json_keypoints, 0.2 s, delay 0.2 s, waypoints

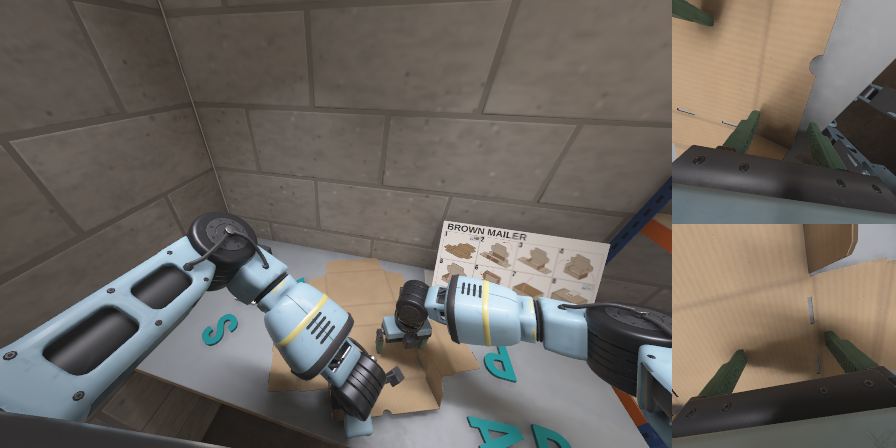R 425 -132 15, 0 0 -100, 22 -98 0, 109. L 268 -5 35, 13 2 -99, -97 -21 -13, 66. Base. Camera 93 10 660, 81 9 -58, 11 -99 0
{"right": {"points": [424.8, -131.6, 134.7, 410.9, -68.8, 14.7, 439.4, -194.3, 14.7]}, "left": {"points": [252.6, -7.7, 154.3, 226.6, -14.2, 29.7, 309.5, 4.2, 40.9]}, "base": [0.0, 0.0, 0.000]}

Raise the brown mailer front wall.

{"right": {"points": [424.6, -131.3, 117.7, 410.7, -70.3, -3.4, 440.2, -196.1, -1.2]}, "left": {"points": [244.1, -17.1, 145.5, 241.0, -18.6, 19.0, 316.1, -1.9, 42.5]}, "base": [-0.4, 0.0, 0.000]}
